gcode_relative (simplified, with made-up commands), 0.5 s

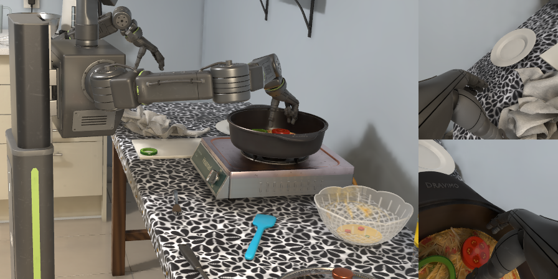R 611 -128 165, 0 0 -100, 94 34 0, 75, tips 13 -5 104, 20 83 105, 5 83 105, -8 34 55, -19 33 48. L 364 437 225, 0 0 -100, -100 0 0, 81, tips 13 10 103, 18 -89 104, 3 -90 105, -11 -90 102, -24 -88 86. Base. Camera -325 -1831 682, 37 88 -29, 93 -37 5

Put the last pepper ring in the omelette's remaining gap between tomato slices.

T1 G91 G1 X-55.7 Y46.3 Z64.4 A0.0 B0.0 C12.7 S76.2
T1 M100 (little) 0.6 -0.3 1.6
